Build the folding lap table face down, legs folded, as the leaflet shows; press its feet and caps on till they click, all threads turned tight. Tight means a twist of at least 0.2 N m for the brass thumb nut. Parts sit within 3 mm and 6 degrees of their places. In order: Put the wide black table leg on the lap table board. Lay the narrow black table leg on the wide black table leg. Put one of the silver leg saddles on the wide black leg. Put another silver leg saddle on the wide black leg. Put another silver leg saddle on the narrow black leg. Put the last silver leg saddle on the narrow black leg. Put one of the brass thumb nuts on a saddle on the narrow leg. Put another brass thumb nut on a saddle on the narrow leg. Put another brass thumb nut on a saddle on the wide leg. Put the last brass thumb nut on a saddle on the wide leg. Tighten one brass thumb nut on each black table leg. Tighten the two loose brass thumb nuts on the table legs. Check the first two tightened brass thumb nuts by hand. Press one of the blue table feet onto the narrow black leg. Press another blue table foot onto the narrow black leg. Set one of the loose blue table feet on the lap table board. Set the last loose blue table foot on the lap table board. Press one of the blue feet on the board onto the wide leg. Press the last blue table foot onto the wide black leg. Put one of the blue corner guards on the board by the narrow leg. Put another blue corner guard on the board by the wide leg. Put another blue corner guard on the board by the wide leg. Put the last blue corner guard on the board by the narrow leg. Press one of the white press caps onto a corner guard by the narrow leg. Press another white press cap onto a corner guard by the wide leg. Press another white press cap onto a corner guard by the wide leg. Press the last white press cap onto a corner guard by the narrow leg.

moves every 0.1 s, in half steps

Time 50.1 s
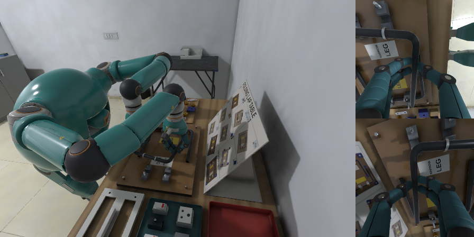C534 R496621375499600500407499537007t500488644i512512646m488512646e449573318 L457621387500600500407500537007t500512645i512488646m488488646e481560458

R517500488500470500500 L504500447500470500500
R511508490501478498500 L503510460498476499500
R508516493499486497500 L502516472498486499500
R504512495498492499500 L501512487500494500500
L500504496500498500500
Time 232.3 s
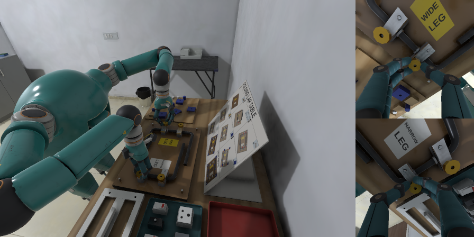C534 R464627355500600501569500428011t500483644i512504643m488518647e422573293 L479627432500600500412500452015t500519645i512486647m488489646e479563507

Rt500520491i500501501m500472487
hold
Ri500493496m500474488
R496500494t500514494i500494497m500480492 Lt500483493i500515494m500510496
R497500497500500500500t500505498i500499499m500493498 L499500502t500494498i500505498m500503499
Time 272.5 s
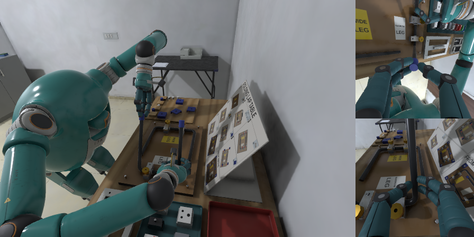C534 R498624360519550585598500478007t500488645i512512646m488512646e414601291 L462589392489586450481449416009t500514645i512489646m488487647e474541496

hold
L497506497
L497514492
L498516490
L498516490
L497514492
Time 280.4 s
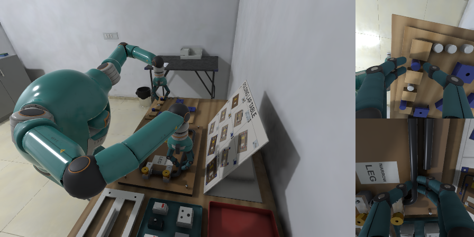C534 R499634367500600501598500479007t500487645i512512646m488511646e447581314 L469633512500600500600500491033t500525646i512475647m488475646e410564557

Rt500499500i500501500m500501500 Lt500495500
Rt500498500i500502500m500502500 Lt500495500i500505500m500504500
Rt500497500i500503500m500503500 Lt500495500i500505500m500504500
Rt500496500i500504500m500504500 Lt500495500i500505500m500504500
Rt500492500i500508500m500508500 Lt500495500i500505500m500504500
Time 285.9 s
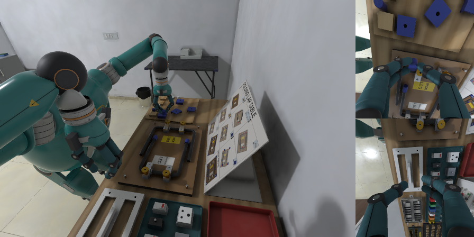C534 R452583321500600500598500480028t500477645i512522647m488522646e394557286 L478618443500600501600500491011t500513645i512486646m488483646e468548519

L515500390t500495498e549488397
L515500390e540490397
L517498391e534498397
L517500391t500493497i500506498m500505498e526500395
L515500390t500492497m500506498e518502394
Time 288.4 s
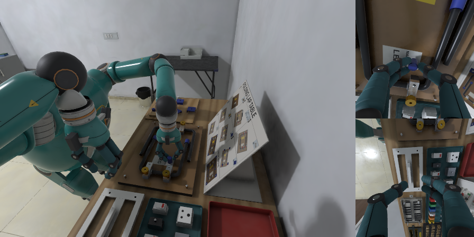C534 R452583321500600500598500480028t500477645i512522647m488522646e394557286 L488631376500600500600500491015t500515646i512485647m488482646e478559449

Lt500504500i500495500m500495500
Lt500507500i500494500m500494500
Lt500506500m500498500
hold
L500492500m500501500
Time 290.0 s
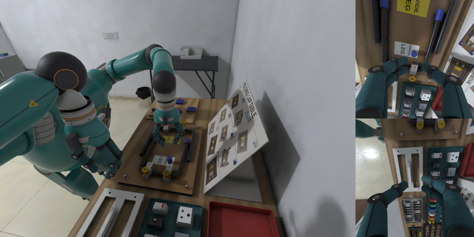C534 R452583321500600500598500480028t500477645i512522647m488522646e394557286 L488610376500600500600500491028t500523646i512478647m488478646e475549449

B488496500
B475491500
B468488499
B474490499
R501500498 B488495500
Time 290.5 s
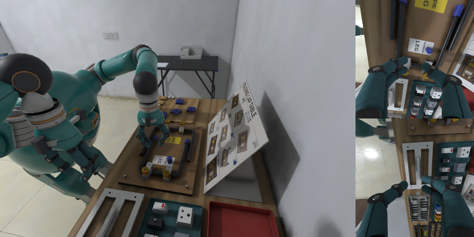C534 R437583318501600500598499479028t500477645i512522647m488522646e382557285 L473610373501600500600499491028t500523646i512478647m488478646e463549447

hold
hold
hold
hold
hold
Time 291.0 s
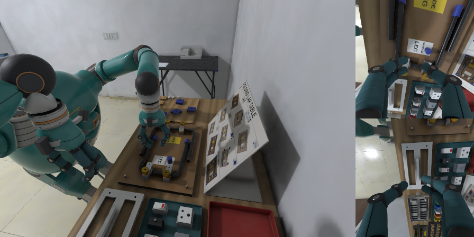C534 R439583318500600500598500479028t500477645i512522647m488522646e381557284 L475610374500600500600500491028t500523646i512478647m488478646e463549447

hold
hold
hold
L499496502
L498480510
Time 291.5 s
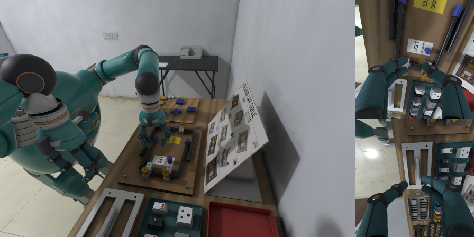C534 R440583318500600500598500479028t500477645i512522647m488522646e381557284 L475610374500600500600500491028t500523646i512478647m488478646e463549447

L495466524
L490472555500502500500
L485490586500504500500
L484504603500504500500
L484512607500504500500
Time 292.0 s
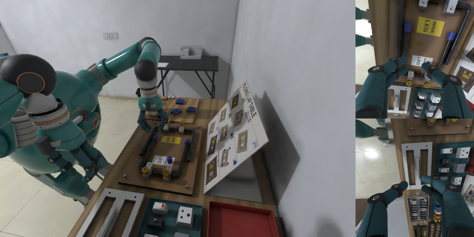C534 R440583319500600500598500479028t500477645i512522647m488522646e381557284 L472606394501600500599499489028t500523646i512478647m488478646e466544465

L484514607502504501500
L482514606502504501500
L482516606501504503500e488500602
L482516606501504503500
L482514606502504501500
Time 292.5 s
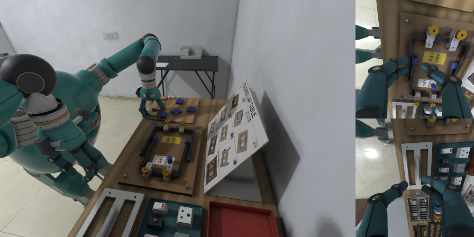C534 R440583318500600500598500479028t500477645i512522647m488522646e381557284 L467610422500600499599500485028t500523646i512478647m488478646e464544494

L484514607502504501500
L485514605502504501500
L482514606502504501500
L481514608e439514600
L481514608500504500500e428514595
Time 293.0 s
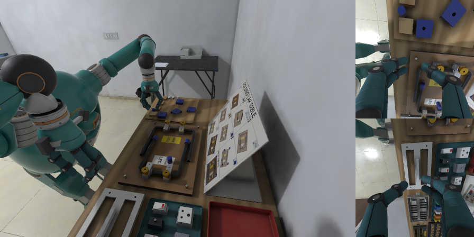C534 R440583318500600500598500479028t500477645i512522647m488522646e381557284 L463614451500600500598500482028t500523646i512478647m488478646e452549522

L482514606
L483516604502504501500
L484524598
L486530584502504501500
L491534553
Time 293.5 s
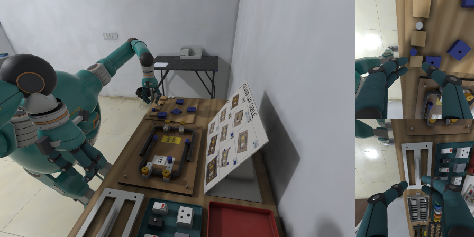C534 R440583319500600500598500479028t500477645i512522647m488522646e381557284 L459620476500600499598500478028t500523646i512478647m488478646e430556544

L495532524
L499520506
hold
L500502500
L500500500
L500502500
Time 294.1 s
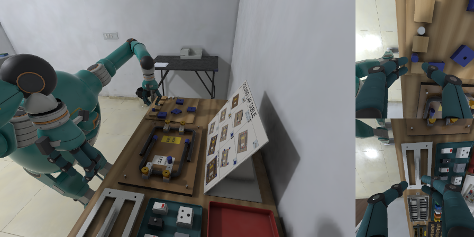C534 R440583318500600500598500479028t500477645i512522647m488522646e381557284 L458624478500600500598500478028t500523646i512478647m488478646e428557546

L500512500500508500500
L500524500500518500500
L502532501500518500500
L502534501500514500500
L499532502
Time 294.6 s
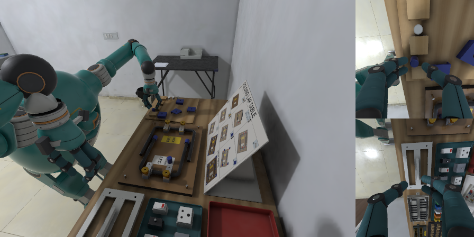C534 R440583318500600500598500479028t500477645i512522647m488522646e381557284 L459631478500600500594500466028t500523646i512478647m488478646e429558545

L499526502
L500514500
hold
hold
Lt500496500i500504500m500504500
Lt500495500i500505500
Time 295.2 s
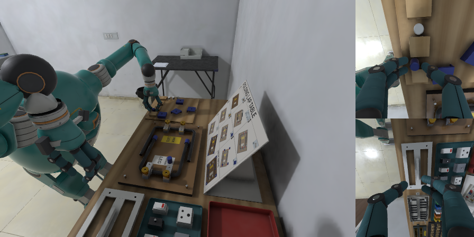C534 R440583318500600500598500479028t500477645i512522647m488522646e381557284 L458633478500600500594500466025t500521646i512480647m488479646e429559545

Lt500495500i500505500m500504500
Lt500495500i500505500m500504500
Lt500495500i500505500m500504500
Lt500495500i500505500m500504500
Lt500497500i500505500m500505500
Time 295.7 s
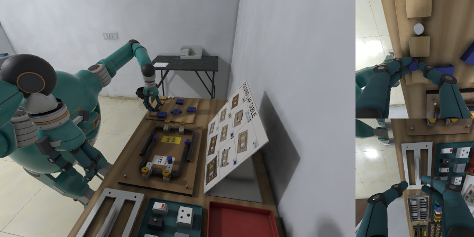C534 R440583318500600500598500479028t500477645i512522647m488522646e381557284 L458633478500600500594500466013t500515646i512485647m488484647e429559545

Lt500499499i500501499m500501500
Lt500495498i500504498m500503499
Lt500491496i500506497m500505498
Lt500489495i500508497m500507497
Lt500490496
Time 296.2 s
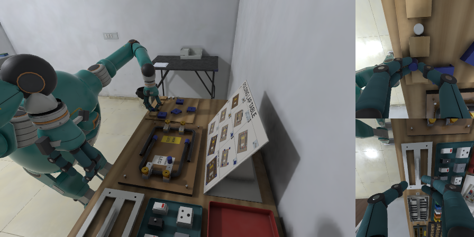C534 R440583318500600500598500479028t500477645i512522647m488522646e381557284 L458633478500600500594500466011t500514645i512486646m488485646e429559545

hold
hold
L500478500
L499454497500502500500
L501436487500510500500
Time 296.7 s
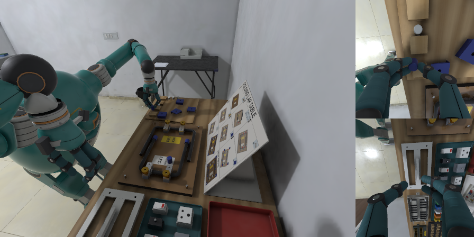C534 R440583318500600500598500479028t500477645i512522647m488522646e381557284 L458627478500600500594500465011t500514645i512486646m488485646e428558545

L504430471500524500500
L511448443500548500500e551476462
L513472418502570501500
L515490404502582501500
L514498401499584502500
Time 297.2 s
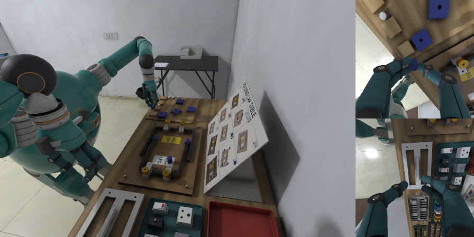C534 R440583318500600500598500479028t500477645i512522647m488522646e381557284 L461618459500600501560501420011t500514645i512486646m488485646e443553533

L514500401497584501500e574488415
L514500401498586499500e567488412
L514500403500584500500e561496409
L514500401500584500500e555502409
L514502403498584499500e546506409
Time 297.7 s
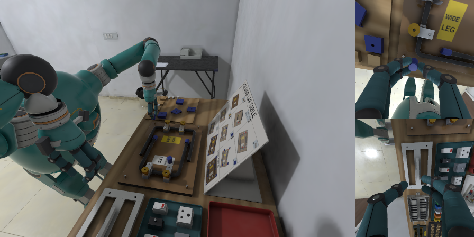C534 R440583318500600500598500479028t500477645i512522647m488522646e382557284 L465618432500600501486501401011t500514645i512486646m488485646e461551509

L514500401498586499500e541510406
L515500404500586500500e534512406
L515500404499584502500e527516407
L514500403497586501500e520516408
L514500403498586499500
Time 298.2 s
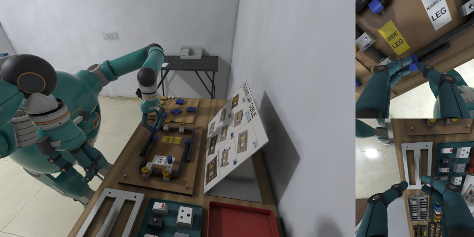C534 R440583318500600500598500479028t500477645i512522647m488522646e381557284 L469617406499600500419500441011t500514645i512486646m488485646e470554483

L514498403498586499500
L513502405500584500500
L515506406498584499500
L514514412498578499500
L509532436500556500500
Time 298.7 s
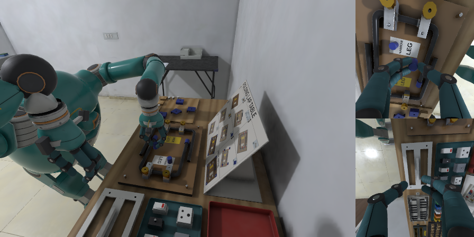C534 R440583318500600500598500479028t500477645i512522647m488522646e381557284 L472620381500600501401500511011t500514645i512486646m488485646e470561458

L506550463500534500500
L502556486
L502550496498504499500
L500536500t500492497m500508497
L500522500e501504503
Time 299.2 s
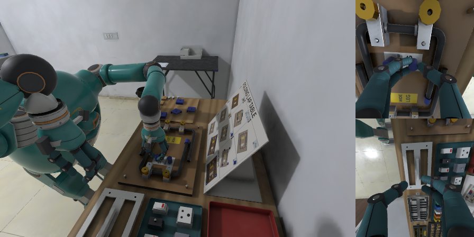C534 R440583318500600500598500479028t500477645i512522647m488522646e381557284 L473632378500600501402500522011t500514645i512486646m488485646e470568452

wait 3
L500500500t500493498i500505498m500505498
L500498500t500498499i500502499m500502499
Lt500501500i500499500m500499500
Lt500502500i500498500m500498500
Lt500503500i500497500m500497500
Lt500504500i500496500m500496500
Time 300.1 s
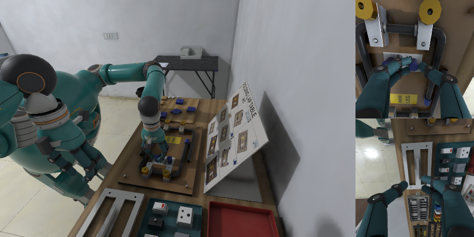C534 R440583318500600500598500479028t500477645i512522647m488522646e381557284 L473632378500600501402500521015t500517645i512485646m488483646e470568452

Lt500506500i500493500m500493500
Lm500496500
hold
R503502503 L500494500
R514510517500504500500 L500474500t500501500
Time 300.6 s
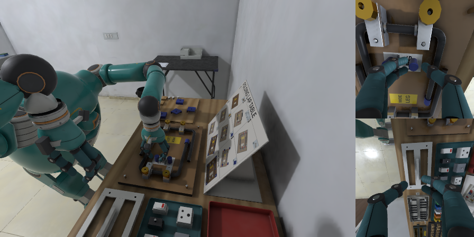C534 R440583319500600500598500479028t500477645i512522647m488522646e382557284 L473631378500600501402500521027t500522646i512478646m488478646e470568452

R528522535500508500500 L505452504
R544532553500510500500 L520438518
R556540565500512500500 L540438534
R562544572500514500500 L563460551
R561544574500514500500e582516528 L578484564
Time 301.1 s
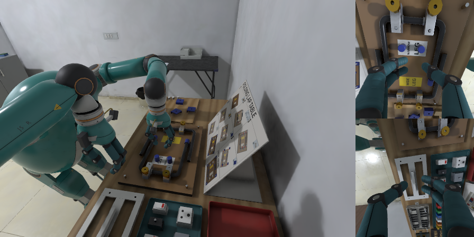C534 R452592333500600500595500470028t500477645i512522647m488522646e399562288 L481618384500600500402500521028t500523646i512478646m488478646e470561458

R559542573501514498500e572500535 L587498570
R560542571501514498500e568500538 L588500571
R560542571501514498500 L588500573500500500500
R560542571501514498500 L585502570
R560544571500514500500 L578516564
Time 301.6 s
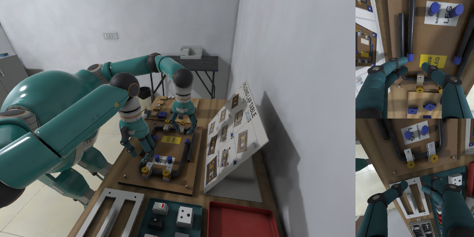C534 R468604352500600500590500457028t500477645i512522647m488522646e420564299 L504618403499600500402499521028t500523646i512478646m488478646e472563470

R560544571500514500500 L564528551
R560542571501514498500 L540536532
R556542570501514498500 L517534512
R551546563501514498500 L503520503
R543546550501510498500 L500506500
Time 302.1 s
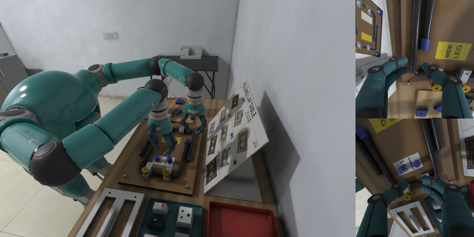C534 R484616371499600500584500446028t500477645i512522647m488522646e436571315 L514625411500600500402500521028t500523646i512478646m488478646e473568473

R526542530501506498500
R511532514
R503518503e500502500
hold
hold
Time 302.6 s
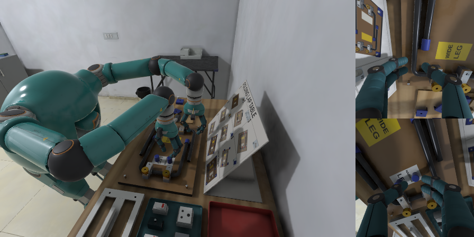C534 R488623375500600500583500444028t500477645i512522647m488522646e439573319 L514625411500600500402500521028t500523646i512478646m488478646e473568473

R500500500
R500502500 L500502500
R500512500 L501514498500502500500
R500524500 L500524496
R502530501 L499532497500502500500
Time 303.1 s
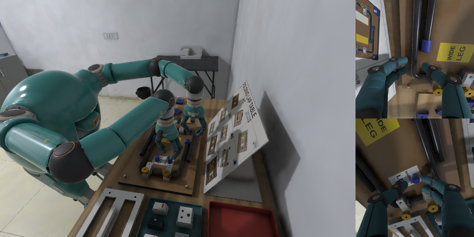C534 R488626375500600500583500444028t500477645i512522647m488522646e439575319 L514629410500600500403500522028t500523646i512478646m488478646e473569473

R502530501 L501532498
R500528500 L500526500
R498522499 L500520500
R500512500
L500504500
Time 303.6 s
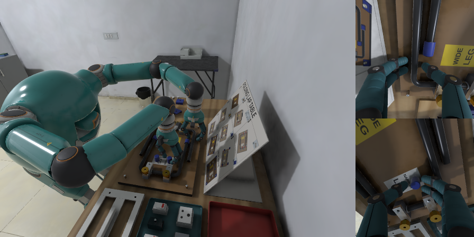C534 R488632375500600500583500444028t500477645i512522647m488522646e439578319 L514634410500600500403500523028t500523646i512478646m488478646e474572473

hold
hold
Rt500505500i500494500m500496501 Lt500495500i500504500m500504500
hold
Rt500505500i500494500m500496500 Lt500495500i500504500
Rt500505500i500494500m500494500 Lt500495500i500504500m500504500
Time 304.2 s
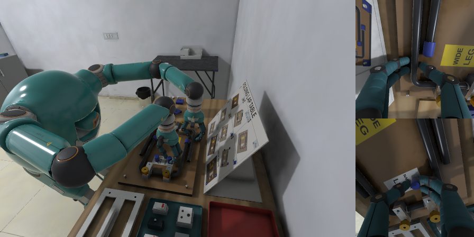C534 R488632375500600500583500444018t500482645i512516647m488518647e439578319 L514634410500600500403500523019t500518646i512482646m488482646e474572473

Rt500505500i500494500m500494500 Lt500495500i500504500m500504500
Rt500505500i500494500 Lt500495500i500504500
Rt500501499i500498499m500499499 Lt500495500i500504500m500504500
Rt500510496i500492497m500493497 Lt500499500i500504501m500504501
Rt500518491i500486493m500486494 Li500501500m500501500
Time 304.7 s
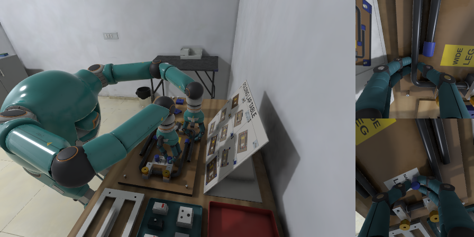C534 R488632375500600500583500444011t500485645i512513647m488514646e439578319 L514634410500600500403500523011t500514646i512486647m488486647e474572473

Rt500524488i500482491m500482492 Lt500490496i500506498m500506498
Rt500522489 Lt500481491i500512494m500512494
Ri500482492 Lt500476487i500517492m500516492
hold
Lt500477488i500517493m500517493
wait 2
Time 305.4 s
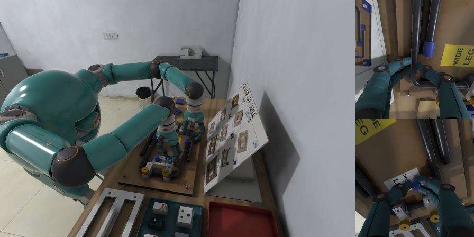C534 R488632375500600500583500444009t500486645i512512646m488513646e439578319 L514634410500600500403500523007t500511645i512487646m488487646e474572473

R500480500 L502496501493500501500
R500456500 L502494501486500502500
R500438500 L502490505478500505500
R500432500 L501488507470502508500
R500428500 L501486507465500508500
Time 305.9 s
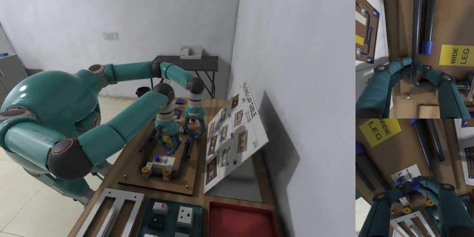C534 R488618375500600500583500444009t500486645i512512646m488513646e439573319 L514632410495598481403500523007t500511645i512487646m488487646e474574481

R500426500e500460509 L503486508464500508500
R500426500e500454509 L502486510464500508500
R500428500e497448512 L502486510464500508500e490518555
R500428500e492442512 L504486511465500510500
R500426500e490440513 L504488511465500510500
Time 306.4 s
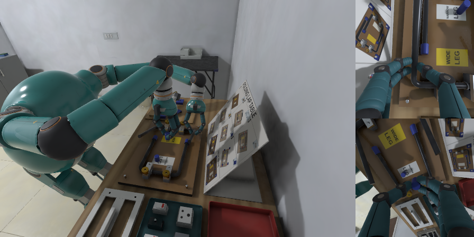C534 R488598375500600500583500444009t500486645i512512646m488513646e438560322 L514628412488586451403499523007t500511645i512487646m488487646e472579495

R504426502502492501500e492444518 L503492512464500508500
R509424504504480500500e494456519 L503490512464502508500
R517438506511456496500e497480512 L504492515465502508500
R526452510518432490500e501496507 L505492513465500508500
R530472511519422487500 L504494515465500508500
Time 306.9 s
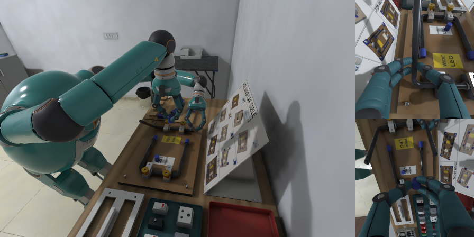C534 R492582377503599511598500479009t500486645i512512646m488513646e437551326 L515625415482565426403500524007t500512645i512487646m488487646e468589505

R532482512518418484500 L504494515465500508500
R532486512518418480500 L503496512473500505500
R532484512519420478500 L503498508481500502500
R530486511519422473500 L501500503490500502500
R530486511516422470500e502508501 L502500501
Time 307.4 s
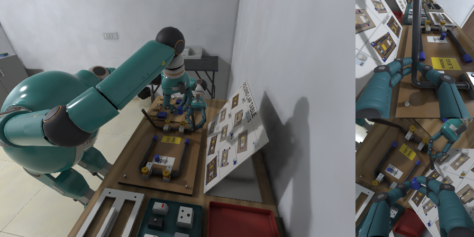C534 R500578381507595532584477549009t500486645i512512646m488513646e440556327 L516624417480550416403500524007t500512645i512487646m488487646e466596509

R532486512516422465500
R532484512515424463500
R532490512514428460500
R529492513513434462500
R522504514508454473500
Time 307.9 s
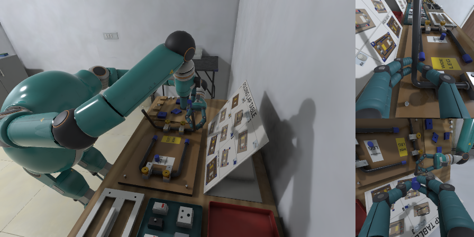C534 R509574385511586549527450582009t500486645i512512646m488513646e442559329 L516624417480550416403500524007t500512645i512487646m488487646e466596509

R513512515505476485500
R504512511
R501504503501498498500
hold
Lt500478489i500517492
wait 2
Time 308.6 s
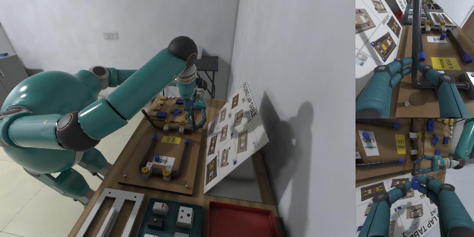C534 R510576387511585551519448583009t500486645i512512646m488513646e442561330 L516624417480550416403500524007t500512645i512488646m488488646e466596509

R502518505503500499500
R504536511
R505546513504498500500
R503546517
R503540517504498500500
